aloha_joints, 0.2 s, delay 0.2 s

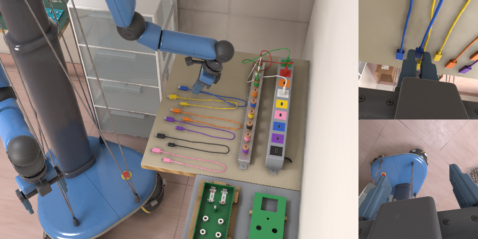R joints 7 4 112 0 -115 -7, 441 -261 221, 0 0 -100, 0 -100 0, 94. L joints 45 4 77 -2 -105 -5, 269 414 49, -32 -27 -91, 65 -76 0, 11. Torso joints 818. Base. Camera 1222 -356 1387, -51 37 -78, 62 79 -3
[0.786, 0.062, 1.340, -0.032, -1.832, -0.083, 0.12, 0.126, 0.064, 1.950, 0.000, -2.010, -0.126, 1.00, 0.818, 0.000, 0.000, 0.000]

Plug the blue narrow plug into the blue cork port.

[0.769, -0.072, 1.704, 0.000, -1.666, -0.073, 0.00, 0.125, 0.065, 1.949, 0.000, -2.010, -0.125, 1.00, 0.818, 0.000, 0.000, 0.000]
